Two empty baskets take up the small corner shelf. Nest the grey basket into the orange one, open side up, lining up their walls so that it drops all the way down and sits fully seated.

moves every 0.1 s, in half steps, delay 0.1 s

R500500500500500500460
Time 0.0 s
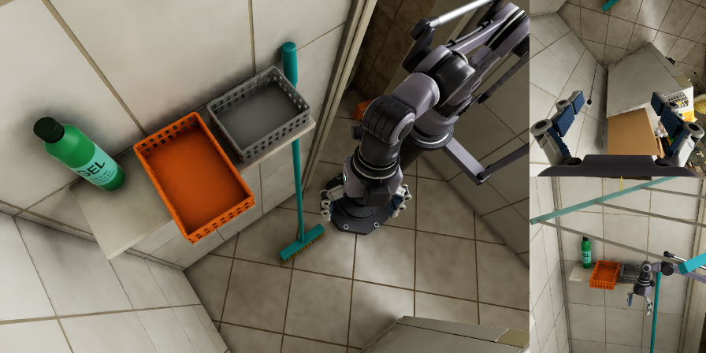C570 R544648286506595471600495504106

R501498501504498501460
R503492503508496503460
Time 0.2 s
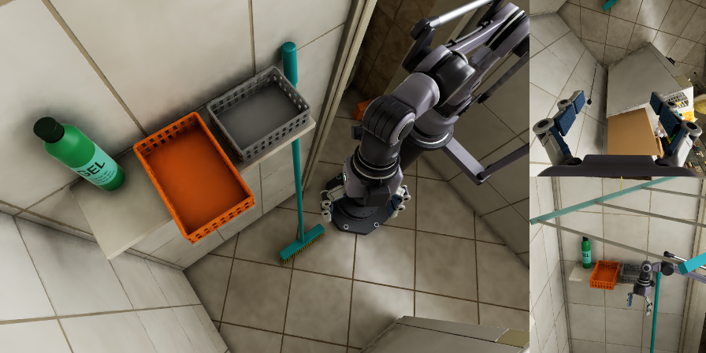C570 R544648286506596472600495504087

R504482504514492506460
R506474509524488510474
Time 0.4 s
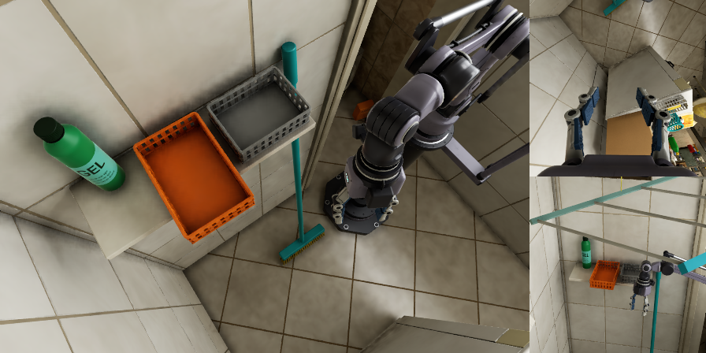C570 R544647287505597477600497507066

R510466510531486511500
R513462513534484511500
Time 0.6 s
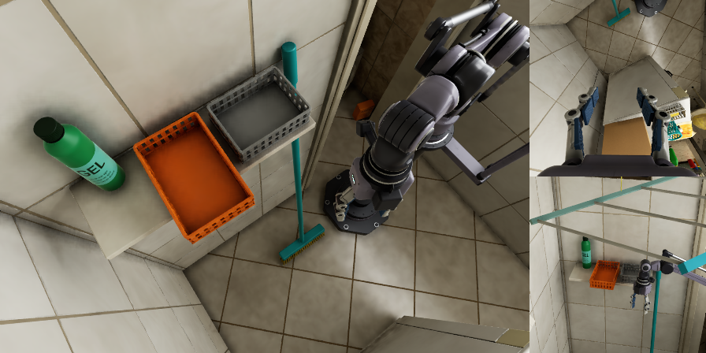C570 R545643288501599488599500512066

R511468514532484513500
R508482517532484513500
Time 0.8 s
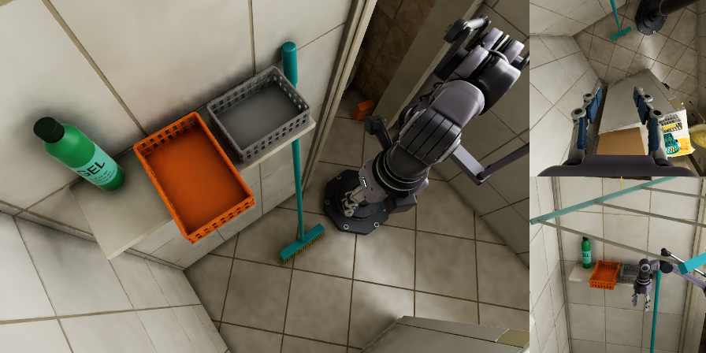C570 R546639289497600500598503518040

R504490524534484511500
R497490534534484511500
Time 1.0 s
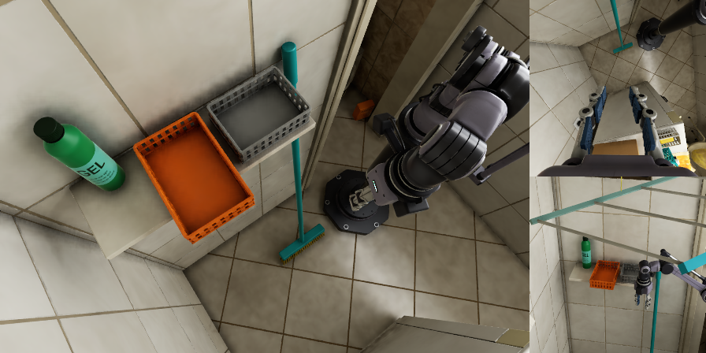C570 R547638292492599513597505525040

R487484547532484513500
R476478555532482513500
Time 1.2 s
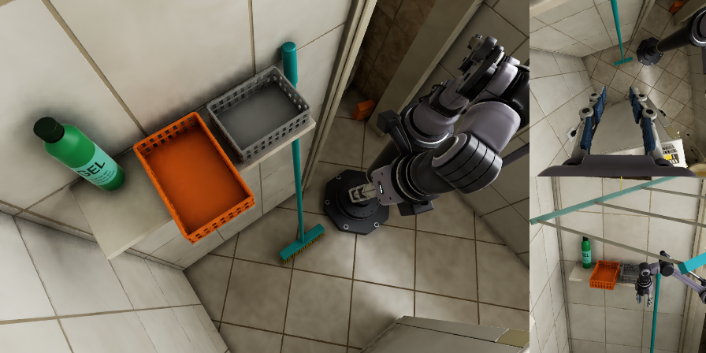C570 R546637296486596524595506531040

R466472565534482511500
R456466572534484511500
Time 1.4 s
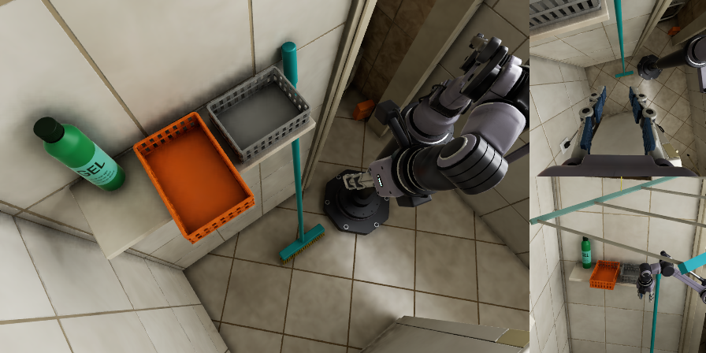C570 R542634303480592534592506539040

R449460576532484513500
R446454579532484513500
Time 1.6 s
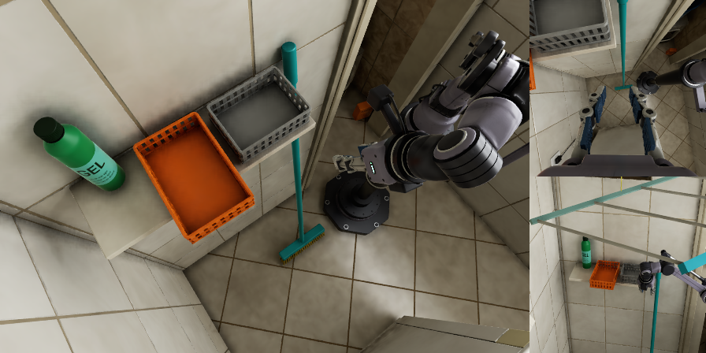C570 R536629311473586544589505545040

R449448576532484513500
R453446569531486511500
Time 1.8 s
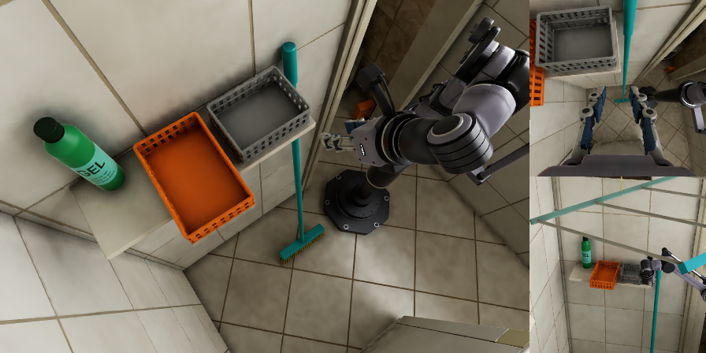C570 R531624320467579552586503550040

R459454558527488510500
R467468547520490509500
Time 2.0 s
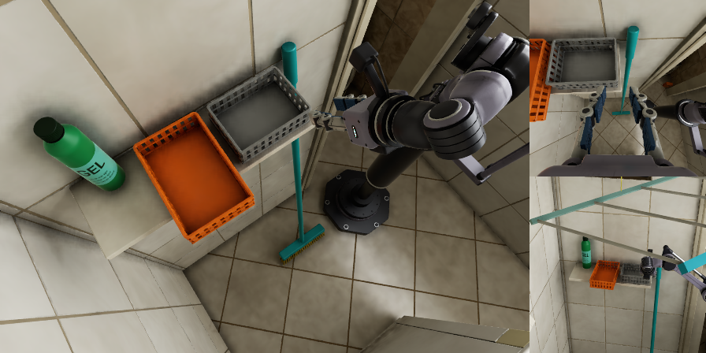C570 R526619326462572558584501554040

R479482532513494504500
R487494518504498501500
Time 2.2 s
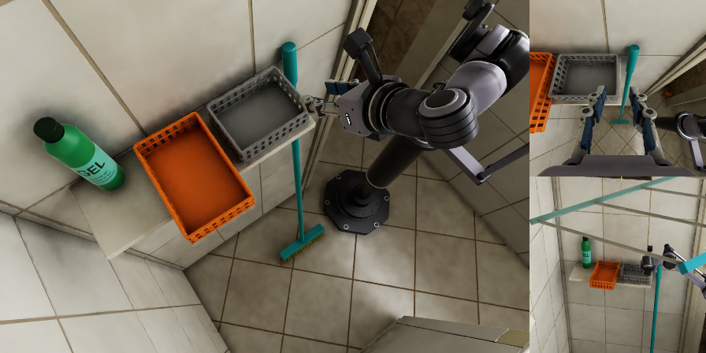C570 R524616330459568560582500557040

R491500508
hold
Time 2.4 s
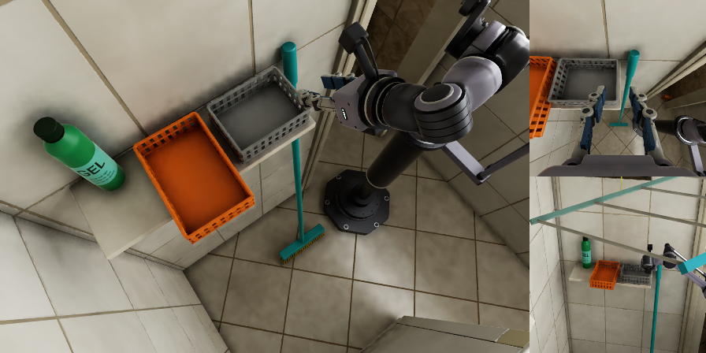C570 R523616331459568560582500557040

R499500501
hold
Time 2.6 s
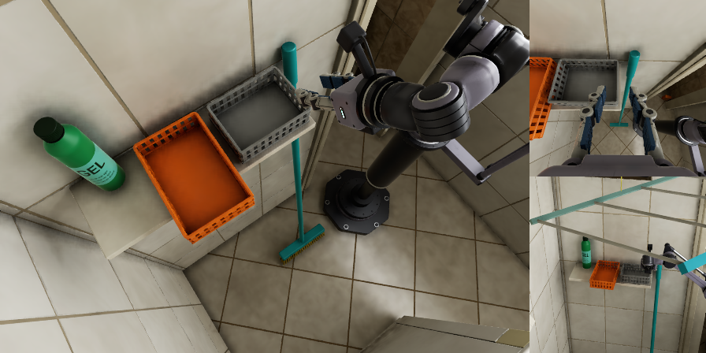C570 R522616331459568560582500557040

hold
R500502500
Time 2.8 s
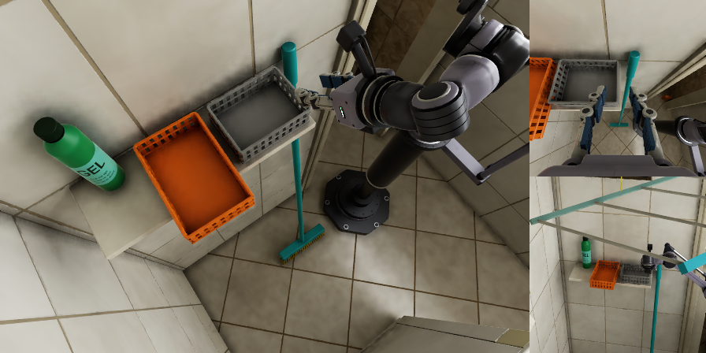C570 R522616332459568560582500557040

R497510506503500503500
R493520513507500504500
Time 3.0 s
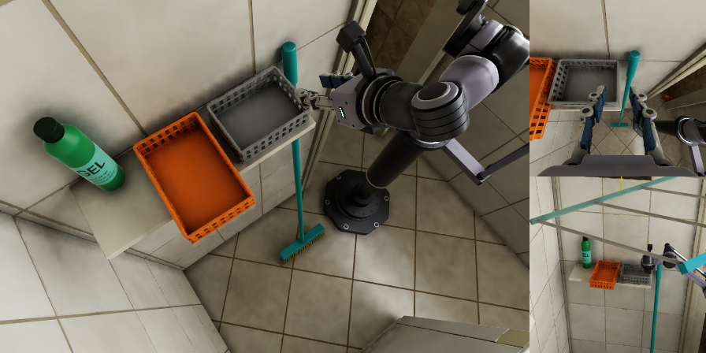C570 R522617332458567561582500557040

R484538521510500507500
R482550527511500509500
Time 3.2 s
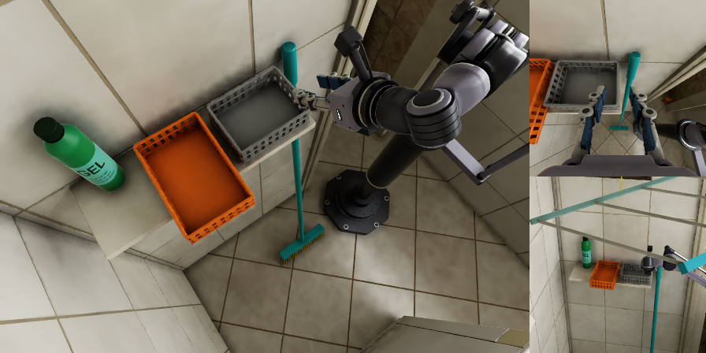C570 R521621334456564563582500557040

R486552523510498507500
R491544514507498504500
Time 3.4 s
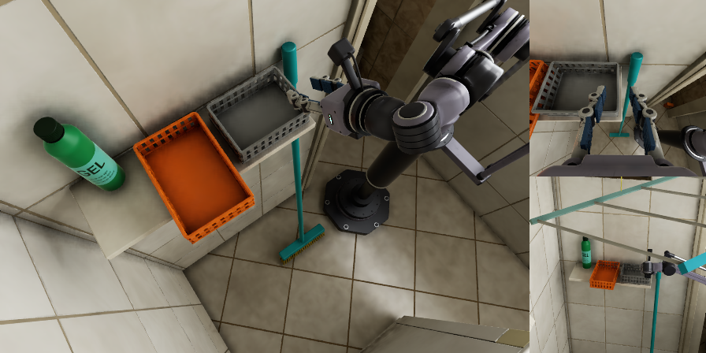C570 R519627337454560566582500557040

R497530506
R499516501
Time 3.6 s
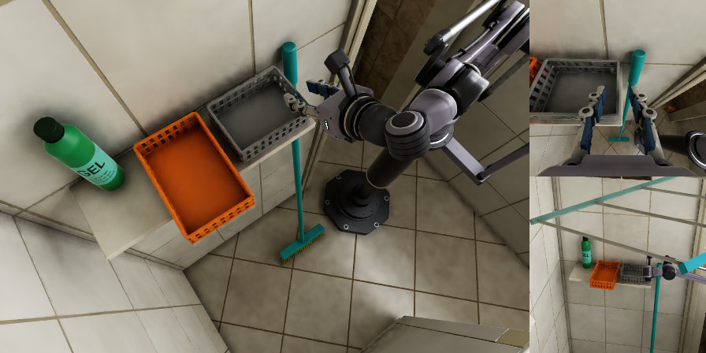C570 R518630338453558566582500557040

hold
R499502499
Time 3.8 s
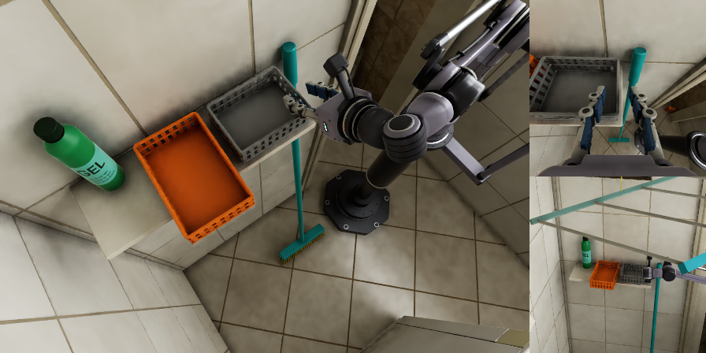C570 R518631338453559566582500557040

hold
hold
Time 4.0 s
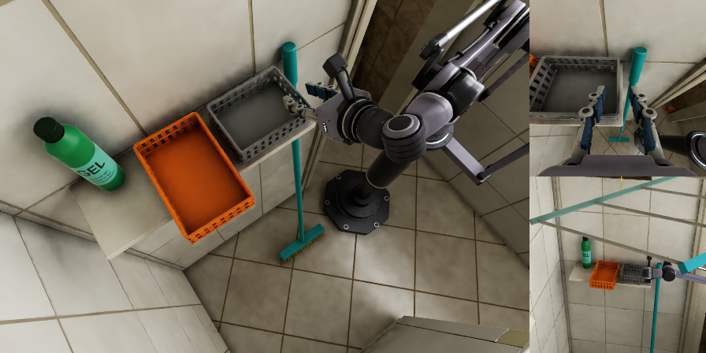C570 R518631338454559566582500557040

hold
R500500500500500500460
hold
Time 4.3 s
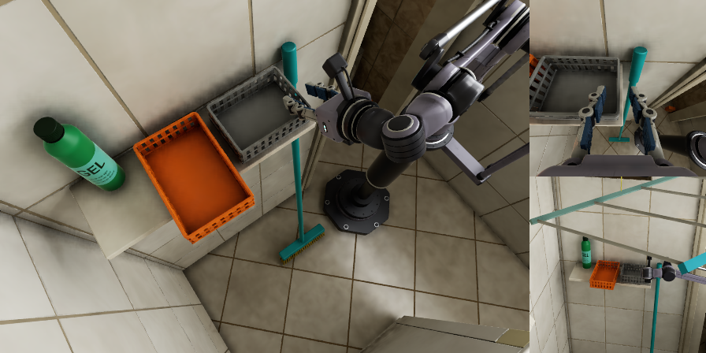C570 R518631338454559566582500557040

hold
hold
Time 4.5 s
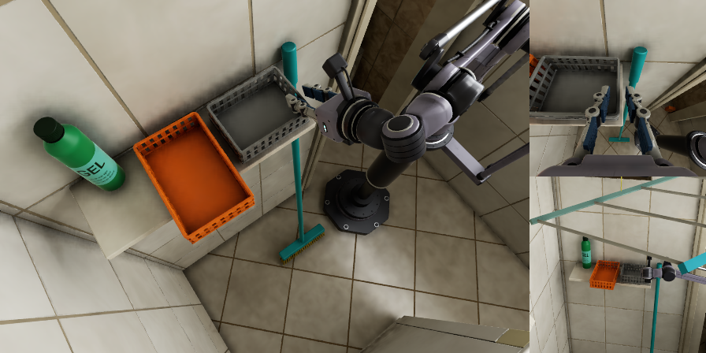C570 R518631338454559566582500557004

hold
hold
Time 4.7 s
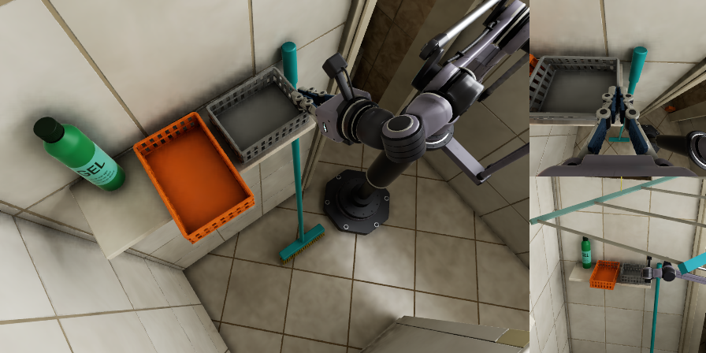C570 R518631338454559566582500557003

R500492500
R501482501
R501464501
